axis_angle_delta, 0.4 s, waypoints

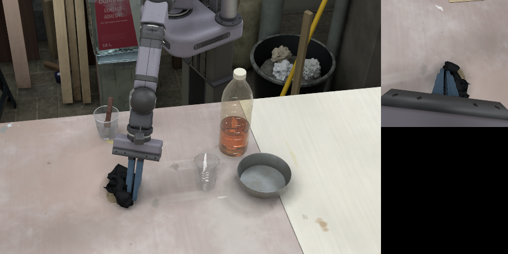R 509 495 875, 33 29 -90, 75 -66 6, 6. Camera 1038 1544 2216, -42 -60 -68, -83 55 2

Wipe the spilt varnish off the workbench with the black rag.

position: -2.2 -1.7 -0.3; rotation: 0.89 -0.05 0.45 0.2; gripper: 0.7
